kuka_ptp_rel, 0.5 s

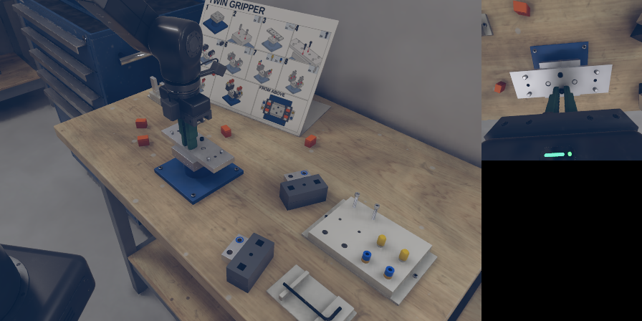R joints 19 43 95 0 42 18, 476 -214 901, 0 0 -100, -60 -80 0, 9. Torso joints 494. Base. Camera -166 -437 1386, 77 13 -63, 16 -99 -1

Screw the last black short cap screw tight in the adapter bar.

PTP_REL {A1 0.01, A2 0.14, A3 -0.27, A4 0.07, A5 0.33, A6 61.33}
GRIP(0.0)
